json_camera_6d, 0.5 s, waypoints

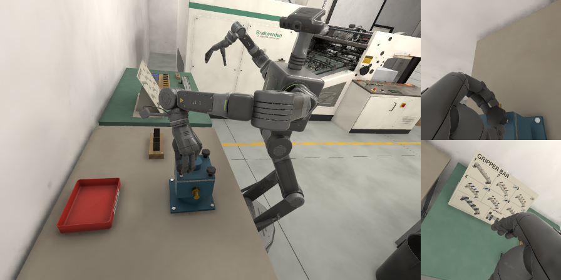R 35 -488 1268, -13 83 54, -99 -12 -5, 96, tips 15 -12 123, 21 106 124, 4 106 125, -13 107 122, -28 104 102. L -93 88 664, -13 83 54, -58 -51 63, 23, tips 17 -27 124, 23 -66 125, 6 -64 125, -10 -43 56, -22 -42 51. Base. Camera 641, 13 -83 -54
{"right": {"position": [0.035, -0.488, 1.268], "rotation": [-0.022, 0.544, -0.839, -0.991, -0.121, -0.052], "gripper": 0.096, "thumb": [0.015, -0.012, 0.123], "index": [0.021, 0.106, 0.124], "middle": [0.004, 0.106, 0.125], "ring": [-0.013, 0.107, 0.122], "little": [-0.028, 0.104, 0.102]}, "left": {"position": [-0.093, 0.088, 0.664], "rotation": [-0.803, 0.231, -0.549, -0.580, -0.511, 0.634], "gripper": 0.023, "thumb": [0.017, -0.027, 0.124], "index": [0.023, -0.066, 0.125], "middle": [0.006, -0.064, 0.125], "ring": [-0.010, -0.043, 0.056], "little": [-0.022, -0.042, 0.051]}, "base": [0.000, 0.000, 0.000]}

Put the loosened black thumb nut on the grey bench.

{"right": {"position": [0.035, -0.488, 1.268], "rotation": [-0.023, 0.544, -0.839, -0.991, -0.121, -0.051], "gripper": 0.096, "thumb": [0.015, -0.012, 0.123], "index": [0.021, 0.106, 0.124], "middle": [0.004, 0.106, 0.125], "ring": [-0.013, 0.107, 0.122], "little": [-0.028, 0.104, 0.102]}, "left": {"position": [-0.091, 0.076, 0.657], "rotation": [-0.805, 0.231, -0.547, -0.578, -0.511, 0.636], "gripper": 0.009, "thumb": [0.018, -0.045, 0.119], "index": [0.022, -0.056, 0.122], "middle": [0.006, -0.056, 0.122], "ring": [-0.010, -0.044, 0.055], "little": [-0.021, -0.041, 0.051]}, "base": [0.000, 0.000, 0.000]}
